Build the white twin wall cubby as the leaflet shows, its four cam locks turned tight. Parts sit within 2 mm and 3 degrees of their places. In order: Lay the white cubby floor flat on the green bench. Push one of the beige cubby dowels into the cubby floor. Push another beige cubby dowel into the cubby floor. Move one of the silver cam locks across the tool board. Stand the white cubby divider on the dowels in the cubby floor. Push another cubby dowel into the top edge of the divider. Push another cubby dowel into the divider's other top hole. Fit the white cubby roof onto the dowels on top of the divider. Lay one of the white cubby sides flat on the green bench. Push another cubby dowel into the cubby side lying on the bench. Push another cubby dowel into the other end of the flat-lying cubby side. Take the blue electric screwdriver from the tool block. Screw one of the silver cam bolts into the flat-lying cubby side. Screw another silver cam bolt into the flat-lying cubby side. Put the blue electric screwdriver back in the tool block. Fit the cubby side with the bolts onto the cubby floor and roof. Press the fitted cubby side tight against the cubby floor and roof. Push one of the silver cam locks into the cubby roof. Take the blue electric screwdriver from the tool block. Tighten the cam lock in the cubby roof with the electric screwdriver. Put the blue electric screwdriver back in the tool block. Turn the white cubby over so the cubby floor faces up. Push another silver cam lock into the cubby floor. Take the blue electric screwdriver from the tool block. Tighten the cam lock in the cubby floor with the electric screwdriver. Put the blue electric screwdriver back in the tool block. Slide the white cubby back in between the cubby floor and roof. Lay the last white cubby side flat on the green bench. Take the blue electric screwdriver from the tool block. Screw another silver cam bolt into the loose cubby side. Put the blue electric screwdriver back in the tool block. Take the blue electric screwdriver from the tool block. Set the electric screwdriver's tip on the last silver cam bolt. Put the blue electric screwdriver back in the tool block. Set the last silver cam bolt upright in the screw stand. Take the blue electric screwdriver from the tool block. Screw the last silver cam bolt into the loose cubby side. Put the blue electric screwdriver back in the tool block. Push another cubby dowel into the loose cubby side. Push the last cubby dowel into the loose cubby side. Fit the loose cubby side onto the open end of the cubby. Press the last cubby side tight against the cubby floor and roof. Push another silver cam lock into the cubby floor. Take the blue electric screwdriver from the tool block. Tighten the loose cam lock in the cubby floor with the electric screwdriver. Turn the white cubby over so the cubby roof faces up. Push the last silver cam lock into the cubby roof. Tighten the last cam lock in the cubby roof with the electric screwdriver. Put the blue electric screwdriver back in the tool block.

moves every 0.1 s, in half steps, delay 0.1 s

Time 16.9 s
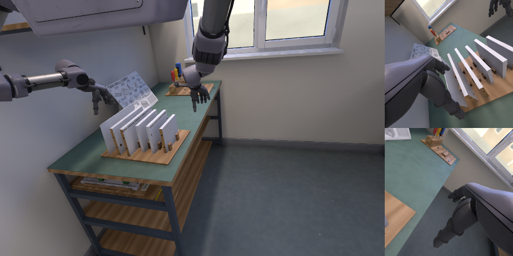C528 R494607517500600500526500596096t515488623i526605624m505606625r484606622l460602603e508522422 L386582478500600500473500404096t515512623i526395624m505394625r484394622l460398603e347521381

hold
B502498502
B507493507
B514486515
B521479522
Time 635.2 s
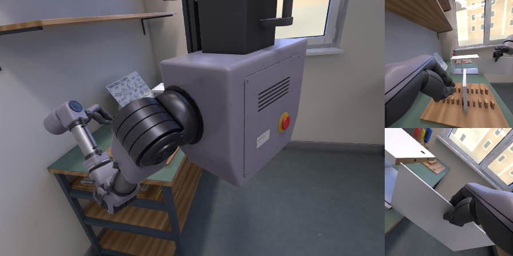C528 R524615563501599517523483596000t515542624i521554625m505552625r488543555l472541551e556608469 L401589454550575544516542411000t514461623i520452625m505450624r489449622l463412609e429611367

R501498509494500504500 Li500497500
R500498511495500502500 Li500498500
R501500509496502500500 Li500498500
R499500502
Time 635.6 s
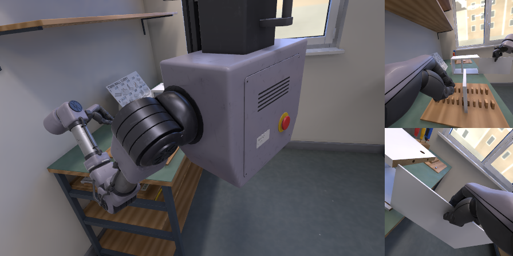C528 R524615565500599513523488596000t515542624i521553625m505553625r488543555l472541551e555606471 L401589454550575544516542411000t514461623i520452625m505450624r489449622l463412609e429611367

R500500496503500499500 Li500497500
R499500493505500498500 Li500497500
R499500493 Li500497500
R499498497503500499500 Li500498500
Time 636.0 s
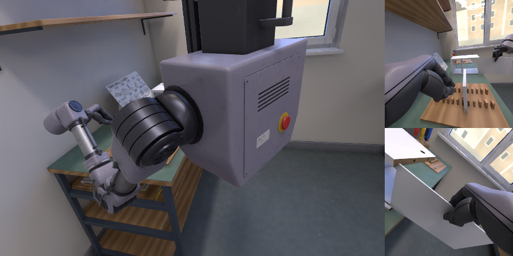C528 R523615564501599515524486596000t515542624i521553625m505553625r488543555l472541551e555607470 L401589454550575544516542410000t514461623i521452625m505450624r489449622l463412609e429611367

Li500498500
hold
Li500497500
Li500497500
Li500497500
Li500498500
Li500498500
Rt506533482i498477488m500482488
R496498498 Li500497500
R494496500499502497500 Li500497500
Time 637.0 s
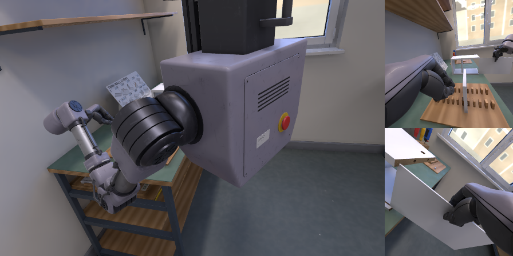C528 R523615564501599515523485596000t515541624i521553625m505552625r488543555l472541551e555607470 L401589454550575544516542411000t514461623i520452625m505450624r489449622l463412609e429611367

R492494499497504497500 Li500497500
R491494501497504497500 Li500498500
R491494501500502496500 Li500498500
R490496502
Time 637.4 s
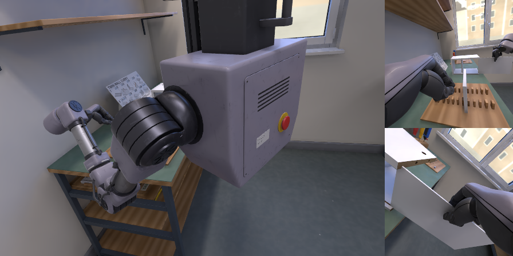C528 R522614564504599514525486596000t515541624i521553625m505552625r488543555l472541551e550607470 L401589454550575544516542411000t514461623i520452625m505450624r489449622l463412609e429611367

R488496504 Li500497500
R484496507499500497500 Li500497500
R479498509 Li500497500
R473500508 Li500498500
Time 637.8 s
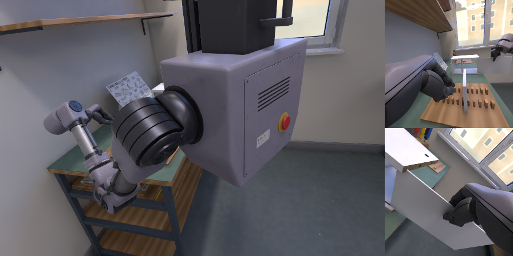C528 R518613565505599513525486596000t515541624i521553625m505552625r488543555l472541551e545605471 L401589454550575544516542411000t514461623i521452625m505450624r489449622l463412609e429611367

R470500509 Li500498500
R468500510
R467498512 Li500497500
R467498512 Li500497500
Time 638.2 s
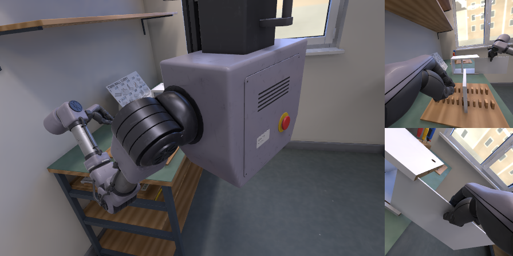C528 R512613567505599513525486596000t515541624i521553625m505552625r488543555l472541551e538603472 L401589454550575544516542411000t514461623i520452625m505450624r489449622l463412609e429611367

R467500512 Li500497500
R467500512 Li500498500
R467500512 Li500498500
R468500510
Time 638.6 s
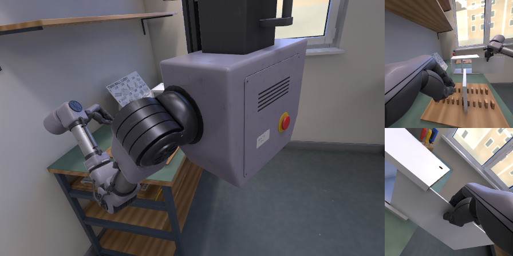C528 R504613570506599513525486596000t515541624i521553625m505552625r488543555l472541551e530600472 L401589454550575544516542411000t514461623i520452625m505450624r489449622l463412609e429611367

R468500510 Li500497500
R469500511 Li500497500
R472500510 Li500497500
R473500508 Li500498500
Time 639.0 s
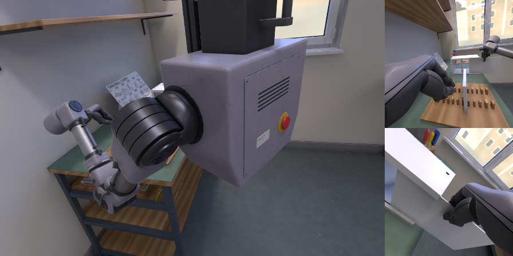C528 R498613572506599513525486596000t515541624i521553625m505552625r488543555l472541551e524596473 L401589454550575544516542411000t514461623i521452625m505450624r489449622l463412609e429611367

R481500505 Li500498500
R490500504
Li500497500
Li500497500
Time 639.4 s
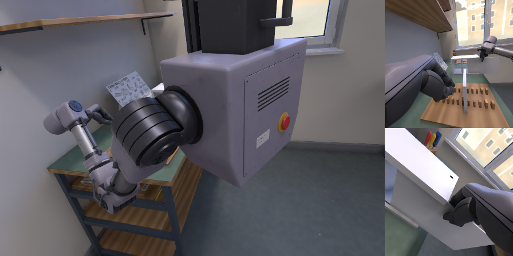C528 R495613573506599513525486596000t515541624i521553625m505552625r488543555l472541551e522594474 L401589454550575544516542411000t514461623i520452625m505450624r489449622l463412609e429611367

Li500497500
Li500498500
Li500498500
hold
Li500497500
Li500497500
R500502500t503526488i499482491m500486491 Li500497500
Rt501509497i500494498m500495498 Li500498500
Rt500499500i500501500m500501500 Li500498500
hold
Ri500501500 Li500497500
Rt500500499m500501500 Li500497500
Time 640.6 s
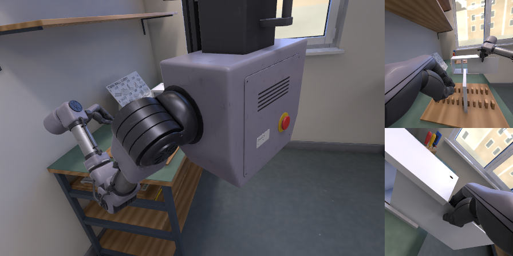C528 R495613573506599513525486596001t515539624i521555626m505554625r488543555l472541551e522595474 L401589454550575544516542411000t514461623i520452625m505450624r489449622l463412609e429611367

Rt500498500i500503500m500503500 Li500497500
Rt500493500i501507500m500508500r500499503l500499502 Li500498500
Rt500489500i501511499m500510500r500499505l501498505 Li500498500
Rt500490500i501509500m500510500r500500506l501498506
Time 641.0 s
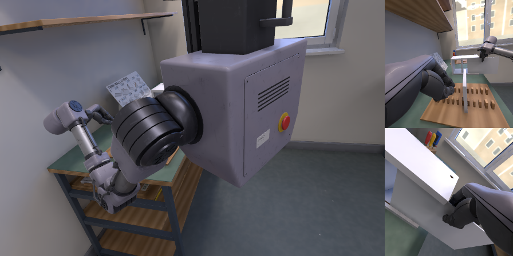C528 R495614573506599513525486596013t515533624i522561625m505561625r488542558l472539553e522595474 L401589454550575544516542411000t514461623i520452625m505450624r489449622l463412609e429611367

Rm500506500r500499506l500498505 Li500497500
Rr500499505l500499504 Li500497500
Rr500498504 Li500497500
Li500498500
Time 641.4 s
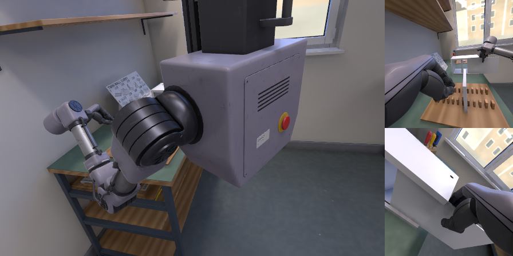C528 R495614573506599513525486596025t515527624i522567625m505567625r489540565l473538559e522595474 L401589454550575544516542411000t514461623i520452625m505450624r489449622l463412609e429611367

Rr500500502 Li500498500
R500500500r500500502
Li500497500
R503498499 Li500497500
R520484493499500502500 Li500497500
R542470487501500507500 Li500498500
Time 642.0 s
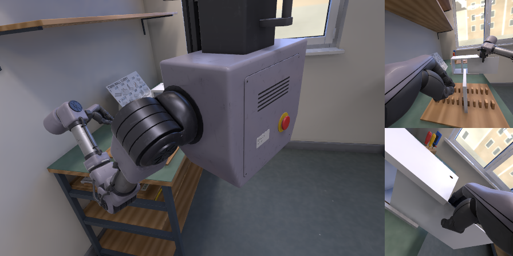C528 R497612572505599513525486596025t515527624i522567625m505567625r489540567l473538559e523595474 L401589454550575544516542411000t514461623i521452625m505450624r489449622l463412609e429611367

R557474482505500515500 Li500498500
R563488478507500525500r500500499
R566496477509500530500 Li500497500
R566498477512500533500 Li500497500
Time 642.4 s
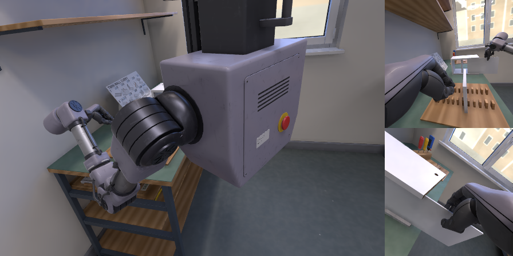C528 R509608568489598519527485595025t515527624i522567625m505567625r489540566l473538559e542604472 L401589454550575544516542411000t514461623i520452625m505450624r489449622l463412609e429611367

R566498477512500533500 Li500497500
R566500477511500535500 Li500498500
R565504479511500535500 Li500498500
R557508482511500535500
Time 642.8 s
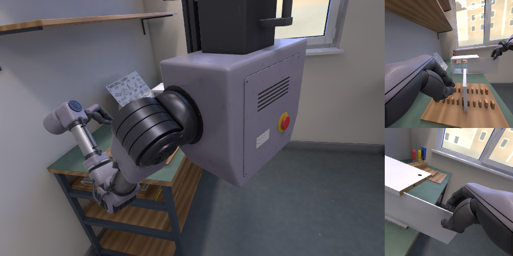C528 R522608564466590527532484593025t515527624i522567625m505567625r489540566l473538559e576604468 L401589454550575544516542411000t514461623i520452625m505450624r489449622l463412609e429610367

R543518485512500533500 Li500497500
R531528487510498532500 Li500497500
R516534492508498527500 Li500497500
R505536498506500522500 Li500498500
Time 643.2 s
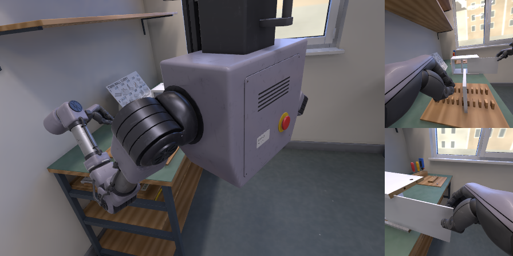C528 R528613561446578533534484593025t515527624i522567625m505567625r489540566l473538559e601594463 L402589454550575544516542411000t514461623i521452625m505450624r489449622l463412609e429610367

R494540504506500518500 Li500498500
R491540505505500513500
R492526503503500508500 Li500497500
Li500497500
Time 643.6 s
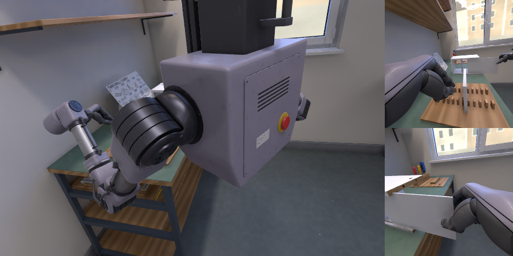C528 R526620562439571536536485592025t515527624i522567625m505567625r489540566l473538559e599600458 L401589454550575544516542410000t514461623i520452625m505450624r489449622l463412609e429611367

Li500497500
Li500498500
Li500498500
hold
Li500497500
R500498500 Li500497500
Li500497500
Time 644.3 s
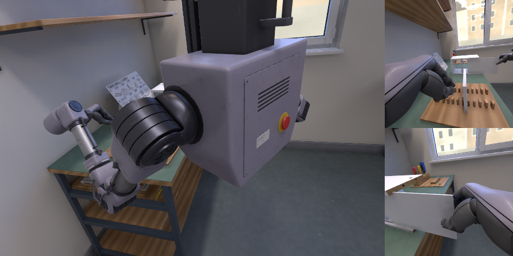C528 R526620562439571536536485592025t515527624i522567625m505567625r489540566l473538559e599600458 L401589454550575544516542411000t514461623i520452625m505450624r489449622l463412609e429611367

Li500498500
Li500498500
hold
Rt500503500i500496500m500497500 Li500497500
Rt500504500i500495500m500495500 Li500497500
Rt500504500i499495500m500495500 Li500497500
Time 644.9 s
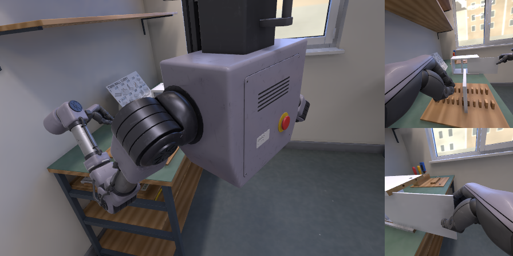C528 R526620562439571536536485592020t515529624i522564625m505565625r489540566l473538559e599600458 L401589454550575544516542411000t514461623i520452625m505450624r489449622l463412609e429611367

Rt500504500i499494500m500495500 Li500498500
Rt500503500i499495500m500495500 Li500498500
Rt500504500i499494500m500495500
Rt500504500i499494500m500495500 Li500497500
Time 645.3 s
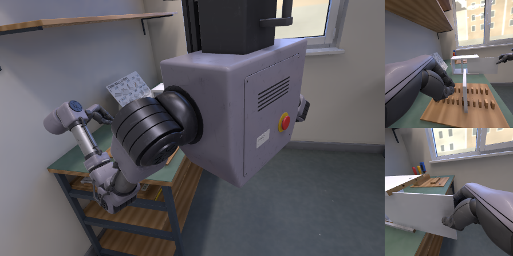C528 R526620562439571536536485592010t515533624i521558626m505558625r489540566l473538559e599600458 L401589454550575544516542411000t514461623i520452625m505450624r489449622l463412609e429611367

Rt500504500i499494500m500495500 Li500497500
Rt500504500i500495499m500495500 Li500497500
Rt500504500i500498499m500495500 Li500498500
Rt500502500 Li500498500
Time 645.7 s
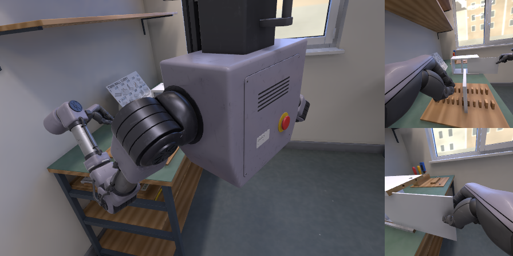C528 R526620562439571536536485592001t515537624i521553626m505553626r489540566l473538559e599600459 L401589454550575544516542411000t514461623i520452625m505450624r489449622l463412609e429611367

Rt500503499i500496499m500499499
Rt501507497i499493498m500497497r500501498l500500498 Li500497500
Rt501511496i499492498m500496497r500500497 Li500497500
Rl500500497 Li500497500
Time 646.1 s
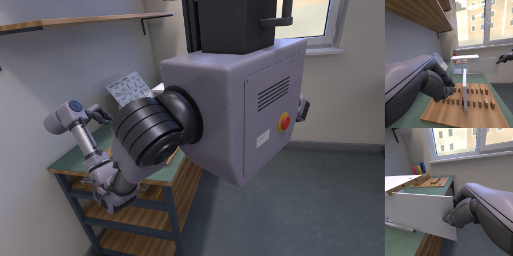C528 R526620562439571536536485592000t515538624i521552626m505552625r489541564l473538558e599600459 L401589454550575544516542411000t514461623i520452625m505450624r489449622l463412609e429611367

R501500498m500496498r500500497 Li500498500
Ri499492497r500500497l500500498 Li500498500
Rl500500498
Rr500500497l500500498 Li500497500
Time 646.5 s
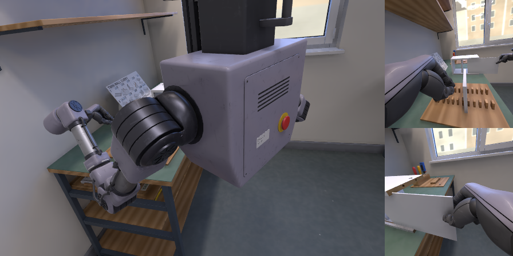C528 R526620562439571536536485592000t515538624i521552626m505552625r489540561l473538555e599600458 L401589454550575544516542411000t514461623i520452625m505450624r489449622l463412609e429611367

R492500503 Li500497500
R477500508r500501497l500501498 Li500497500
R465500511 Li500498500
R460502512 Li500498500
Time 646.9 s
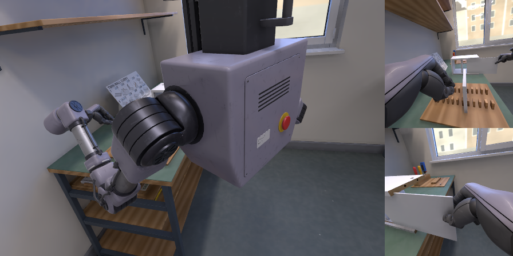C528 R522620564439571536536485592000t515538624i521552626m505551624r488541558l473538553e592604459 L402589454550575544516542411000t514461623i520452625m505450624r489449622l463412609e429611367

R462502513r500501499l500501498
R462500513 Li500497500
R462500513 Li500497500
R460502512m500497499r500501499l500501499 Li500497500
